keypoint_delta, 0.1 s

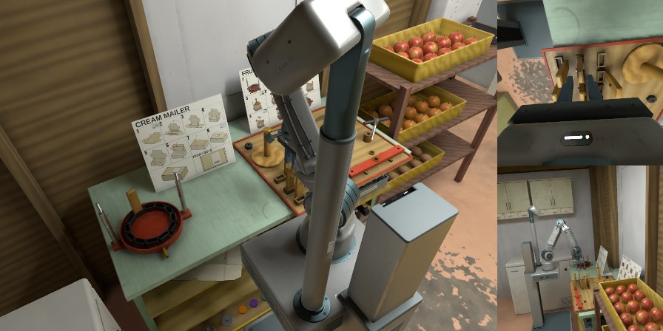R 113 846 940, 0 100 0, -51 0 86, 26. Base. Camera 1005, -3 67 74, 100 5 0

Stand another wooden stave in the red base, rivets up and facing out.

R501518501497500499498500499 B500500500
